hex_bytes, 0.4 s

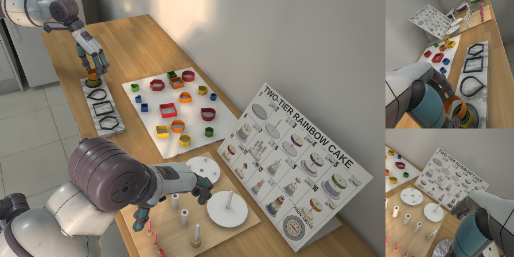R -15 583 352, 0 100 0, 84 0 54, 119, tips 21 -14 152, 30 130 154, 6 130 155. L -368 767 1104, 3 100 -1, -87 3 50, 40, tips 21 -27 153, 34 -90 155, 9 -86 153. Base. Camera 1711, 4 70 71, 100 -6 0

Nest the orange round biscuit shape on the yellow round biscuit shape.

80080080080080080000080080080080080080080080080080D87282781B7F480DC8D800800800800800800800800800800800800
